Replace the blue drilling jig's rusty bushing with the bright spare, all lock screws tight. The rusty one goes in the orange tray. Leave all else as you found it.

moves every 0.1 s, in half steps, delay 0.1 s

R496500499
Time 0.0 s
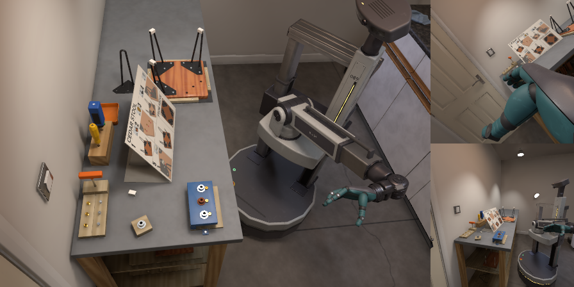C552 R622744372441519421419490558093t515490622i521603619m504605623r487605619l472601598e662748418

R498496499
R498490499e502490501
R498480501e502480499
R496472501e499470502
R496464499e502466499
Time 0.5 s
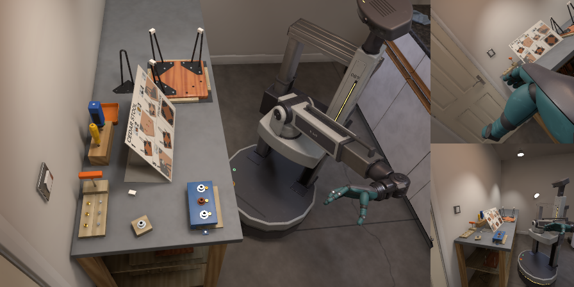C552 R622741372441519421419490558093t515490622i521603619m504605623r487605619l472601598e662746418

R496458499e502460499
R498448499e502450499
R498448501e502450501
R496456501e502458501
R496460499e500460500
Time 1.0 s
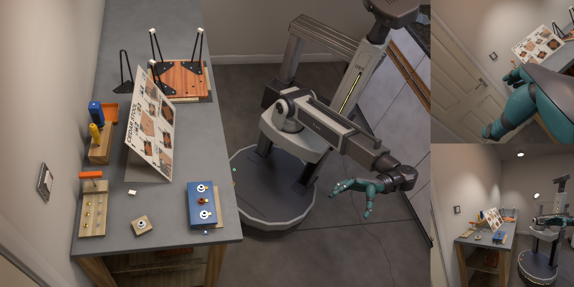C552 R622729372441519421419490558093t515490622i521603619m504605623r487605619l472602598e662734418

R496464499e502464499
R498460499e502460499
R496456499e502456501
R496458501e502460501
R496466501e502466501
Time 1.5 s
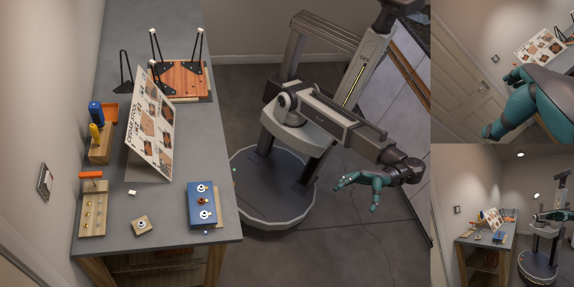C552 R622718372441519421419490558093t515490622i521603619m504605623r487605619l472602598e662723418

R498462499e502462499
R498456499e502456499
R496456499e502456499
R496454501e500454500
R496452501e502454501
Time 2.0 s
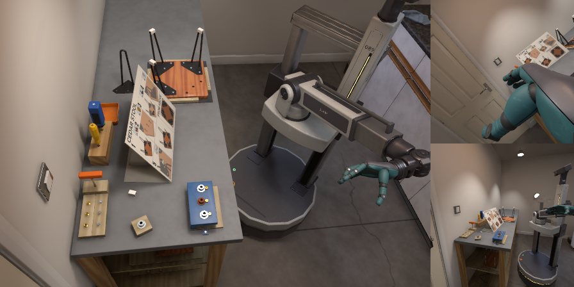C552 R622707372441519421419490558093t515490622i521603619m504605623r487605619l472602598e662712418

R496454499e502456499
R496462499e502462499
R496460499e502460499
R496456499e502456501
R496460499e502462499
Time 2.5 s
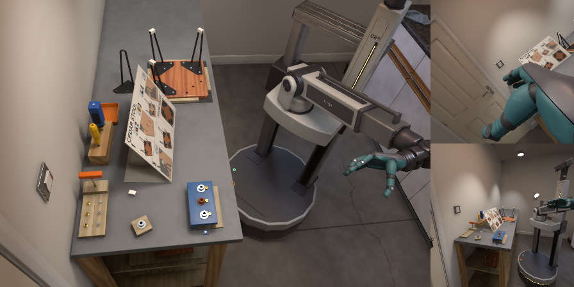C552 R622695372441519421419490558093t515490622i521603619m504605623r487605619l472602598e662700418

R498468501e504468499
R498462501e502462501
R496460499e502458499
R496464499e501462498
R496470499e501470498
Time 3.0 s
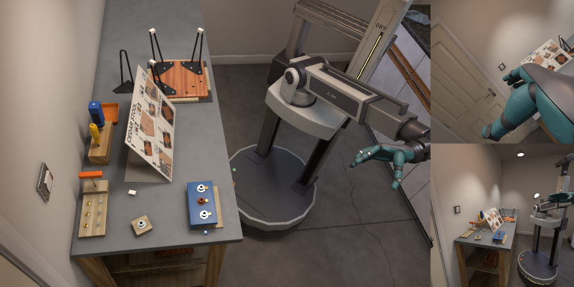C552 R622685372441519421419490558093t515490622i521603619m504605623r487605619l472602598e662689418

R496480501
R496490501e500490500
hold
hold
hold
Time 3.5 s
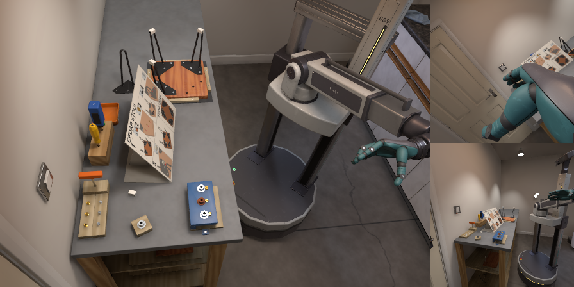C552 R622681372441519421419490558093t515490622i521603619m504605623r487605619l472602598e662684418

hold
hold
B503494500
B509482500
R489498501 B515469500
B519463500
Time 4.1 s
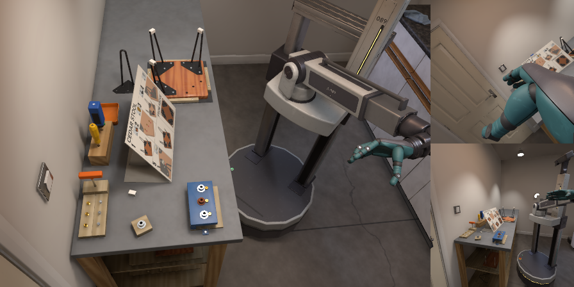C552 R617681373441519421419490558093t515490622i521603619m504605623r487605619l472602598e658684419

B519463499
B514472499
B507485500
hold
hold
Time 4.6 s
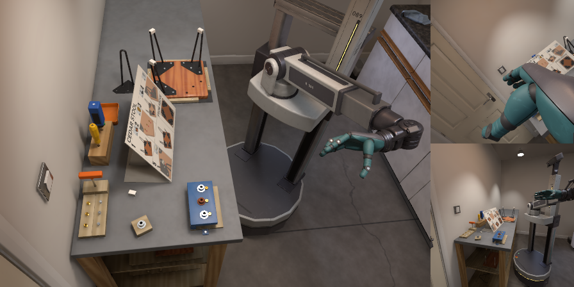C552 R600681377441519421419490558093t515490622i521603619m504605623r487605619l472602598e642685423

hold
hold
R463502498499498502500
R433506494501498504500
R405508490502496509500
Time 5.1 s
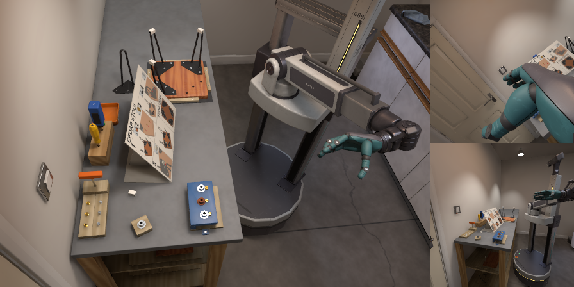C552 R596682377442518421419489557093t515490622i521603619m504605623r487605619l472602598e639685423

R389510488499494510500
R380510492499494510500
R377510493499496510500
R379510496499496510500
R378510498499494510500
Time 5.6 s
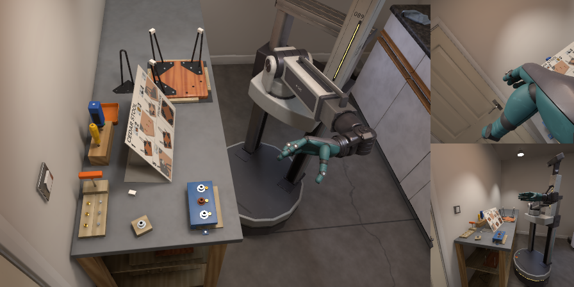C552 R567684374444513418418481554093t515490622i521603619m504605623r487605619l472602598e615691424

R375510501499494512500
R377510503499494512500
R378510506499494510500
R379510510499492510500
R377510516500492508500
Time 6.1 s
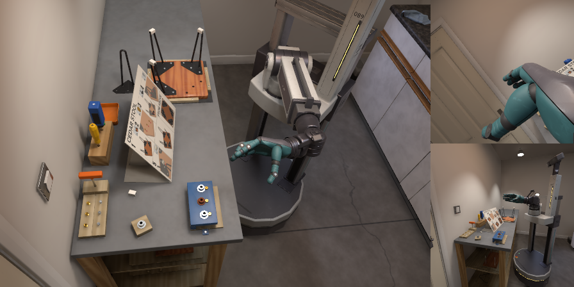C552 R535687374448506415417473548093t515490622i521603619m504605623r487605619l472602598e587698428

R376512520500492508500
R382510523500492508500
R382510528502492507500
R381512534502490507500
R381514540503490505500
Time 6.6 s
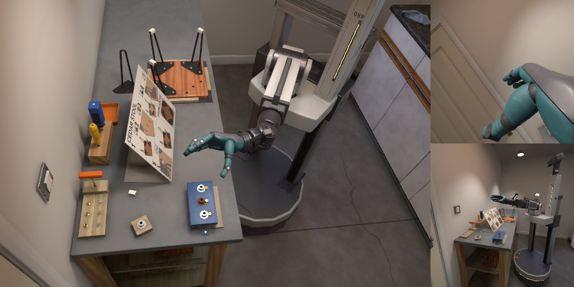C552 R503689380456503410415466541093t515490622i521603619m504605623r487605619l472602598e559704436

R384514545505488504500
R385514549508488502500
R390516555508490500500
R394518560509490498500
R397518565511488497500
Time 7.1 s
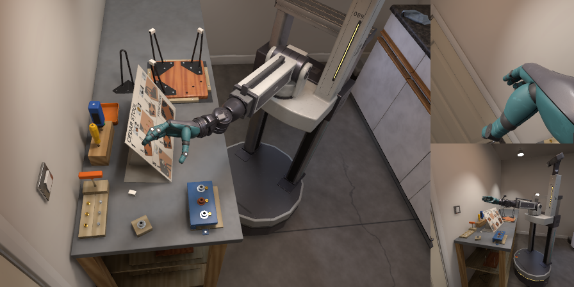C552 R474694392466508406412462529093t515490622i521603619m504605623r487605619l472602598e532706450

R405518565511490497500
R432512550507494498500
R460510531505496497500
R476510518505498497500
R479510517505500497500
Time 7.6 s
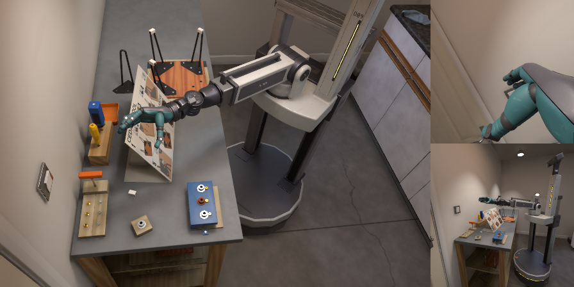C552 R456697405474515405409462519093t515490622i521603619m504605623r487605619l472602598e513706464

R476508518505500497500
R477506516505498497500
R478504519505498497500
R479506517
R467510530505498495500
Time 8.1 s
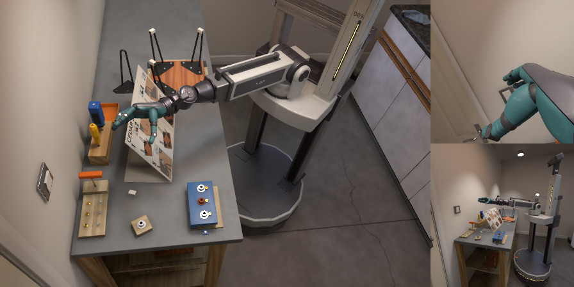C552 R451699410476519405408463516093t515490622i521603619m504605623r487605619l472602598e508706468

R443516557513494491500
R426522579518494488500
R424524589518494486500
R429524592520494487500
R432524595521496485500
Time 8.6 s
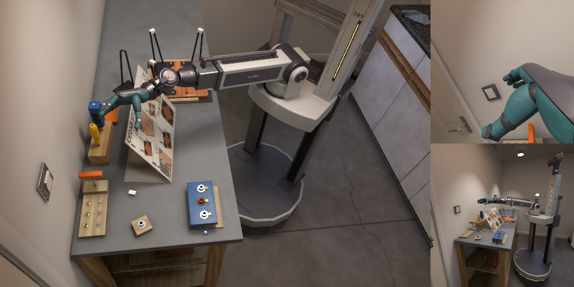C552 R435704429483533407405471507093t515490622i521603619m504605623r487605619l472602598e493703482

R437524595521498483500
R440524598524498482500
R442526598524498480500
R446526599525498478500
R448528600527498476500
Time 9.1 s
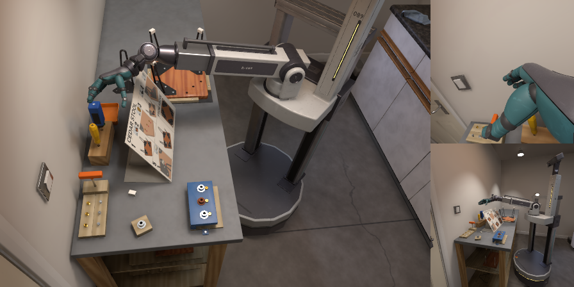C552 R419712456494553415401487499093t515490622i521603619m504605623r487605619l472602598e475697503

R448532600527498476500
R449536596528498474500
R450540592529498471500
R450546582529496471500
R450556569529492471500
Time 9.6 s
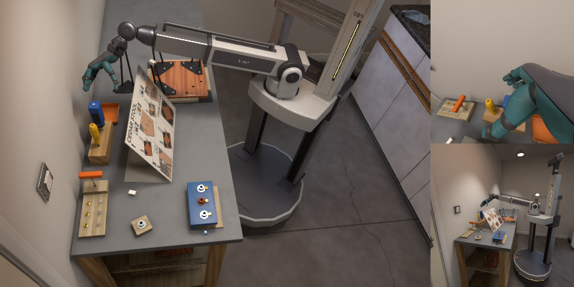C552 R406722483511571431401512496093t515490622i521603619m504605623r487605619l472602598e455691521

R452564553527488470500
R454572539525486470500
R458572524523486471500
R466564511519488476500
R476548504512492485500
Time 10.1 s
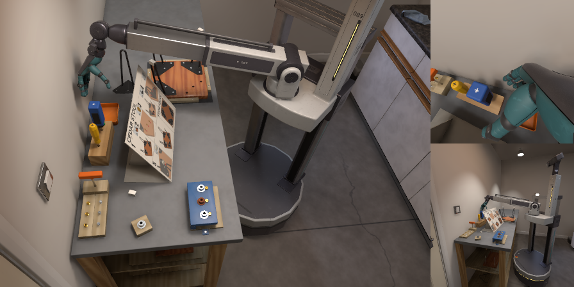C552 R395741496539577450409541491093t515490622i521603619m504605623r487605619l472602598e429695527

R490524499506496493500
hold
hold
hold
hold
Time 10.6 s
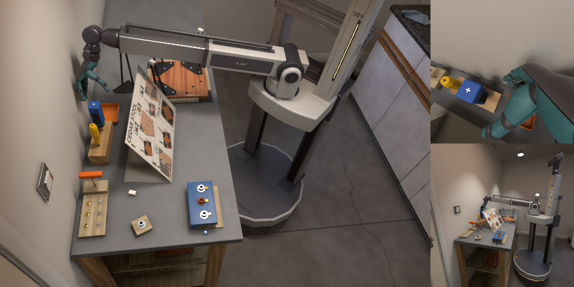C552 R393746496544577454411545490093t515490622i521603619m504605623r487605619l472602598e421698526

hold
R499498496
hold
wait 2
R506522485501498498500
R512546472502494494500
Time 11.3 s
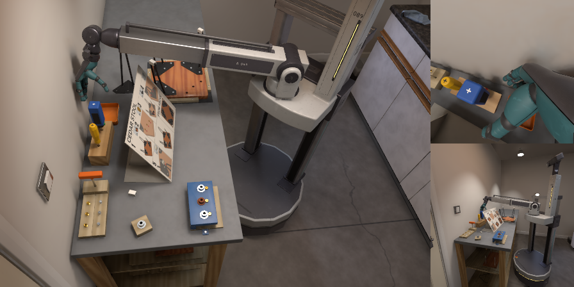C552 R393746496545577454411545490093t515490622i521603619m504605623r487605619l472602598e421698525

R514560463502494492500
R516562459502494494500
R514554463501494496500
R508540471
R505532474
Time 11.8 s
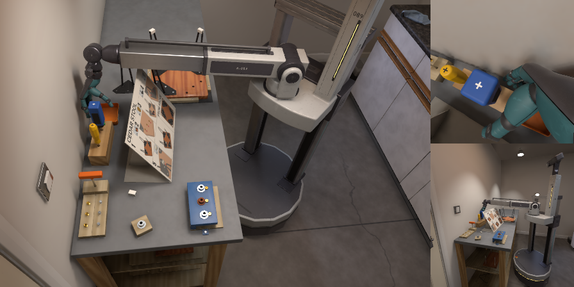C552 R397761487551575458415550486093t515490622i521603619m504605623r487605619l472602598e421710517

R505528474
R507518483
R510508492
R513502499
R513500499
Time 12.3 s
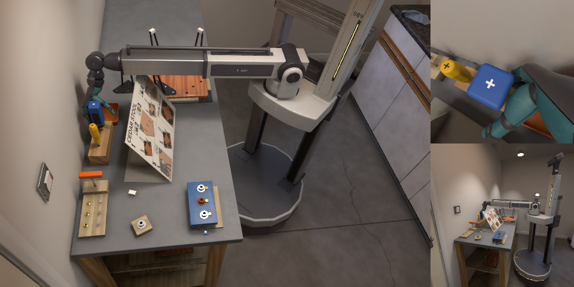C552 R399766483551575458415550486093t515490622i521604619m504605623r487605619l472602598e423716513

R513500499
R513500499
R511500499
R511500499i499496501
Ri499497501
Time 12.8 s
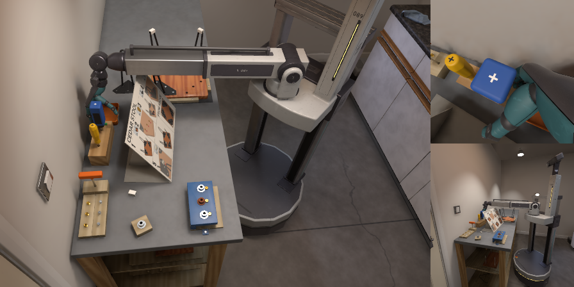C552 R402766483551575458414550486093t515490622i521605619m504605623r487605619l472602598e426716513

Ri500499500
hold
hold
R492498498t500504500m500496500r500497500l500498501
R484498498t500507500m500493500r500493500l500495503
R478498498t500510500m500490500r500490500l500493504
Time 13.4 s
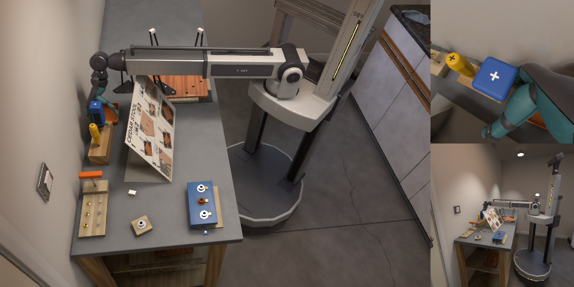C552 R402766483551575458415550486093t515491622i521604619m504604623r488605620l472601599e426716513

R477494502t500511500m500490500r500490500l500493503
R484480514t500508500m500495500r500494500l500496502
R492466523502500501500t500512501i500492503m500497500r500499500
R499458520508500508500t500499500i500499501r500500499l500503499
R506458510516500519500t500500499i500498501m500496500r500497500l501500500
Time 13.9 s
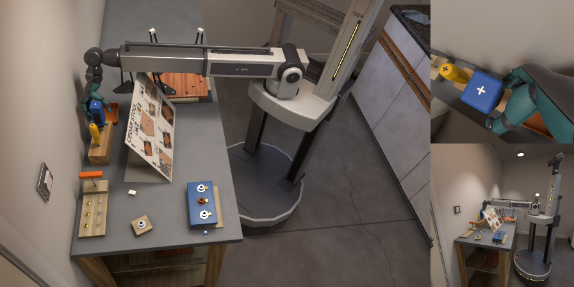C552 R398762486551575458414550486077t515506622i521601620m504593623r488593620l472593603e421712516

R509456498520500524500t500499499i500497501m500496500r500495500l500497501
R510458488522498527500i500493502
R506460479522498527500i500491502l500497501
R505460474522498527500t500507500i500496501m500497500l500498501
R503460474522498527500t501526497i499489501m500491499
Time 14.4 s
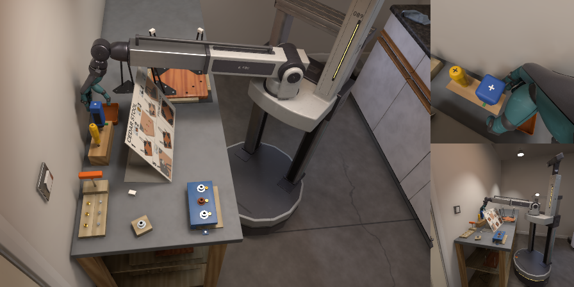C552 R399751486533591473406532493070t515507622i521593622m504589623r488589619l472591604e433700508

R503462474522500527500t500499500i500499500m499500500l500502499
R505462474522500527500i500498500m500503500l501500500
R506462477522498527500l500499500
R506468479520498524500
R503476482514498518500
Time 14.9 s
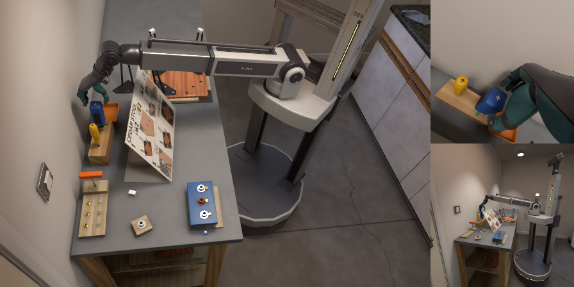C552 R399740480509599493400508496064t515509622i521588623m504588623r488589619l472590604e446692494

R501486490508498510500
hold
hold
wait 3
R500502500
hold
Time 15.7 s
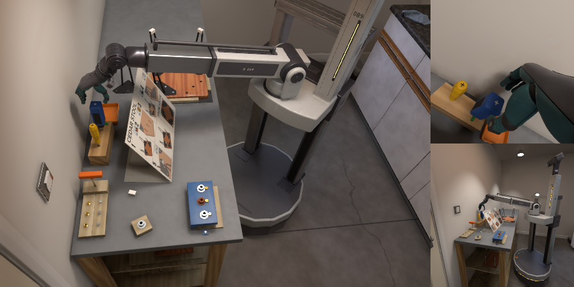C552 R399737478500600500400500495066t515507622i521588623m504588623r488589619l472589604e450691490

R500502500
hold
hold
R497512497
R493528496
R493544496500498500500
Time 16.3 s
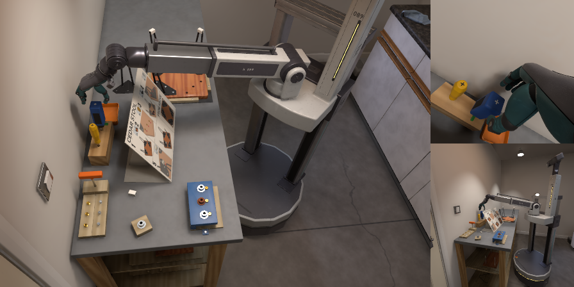C552 R399738479500600500400500495066t515507622i521588623m504588623r488589619l472589604e450692490

R495554496
R498560499
R500554500
R501544498
R501530498
